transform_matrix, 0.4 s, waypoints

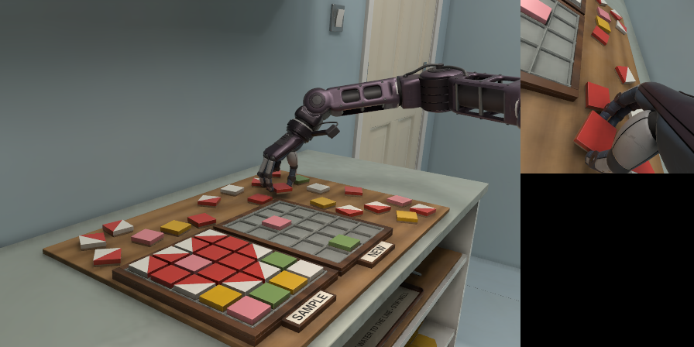R 603 -251 37, 0 0 -100, 65 76 0, 36, tips 13 15 104, 20 63 105, 6 63 105, -8 33 53, -17 33 48. Base. Camera 238 734 360, 37 -89 -27, -92 -40 4
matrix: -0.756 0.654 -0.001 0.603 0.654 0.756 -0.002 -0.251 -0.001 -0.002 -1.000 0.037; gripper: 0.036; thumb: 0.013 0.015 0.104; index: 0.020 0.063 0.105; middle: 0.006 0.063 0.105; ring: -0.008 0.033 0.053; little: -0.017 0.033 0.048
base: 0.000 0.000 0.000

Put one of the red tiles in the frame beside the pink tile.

matrix: -0.831 0.556 0.001 0.577 0.556 0.831 -0.001 -0.201 -0.001 0.000 -1.000 0.063; gripper: 0.021; thumb: 0.014 0.028 0.103; index: 0.019 0.055 0.104; middle: 0.005 0.055 0.104; ring: -0.008 0.033 0.050; little: -0.017 0.033 0.046
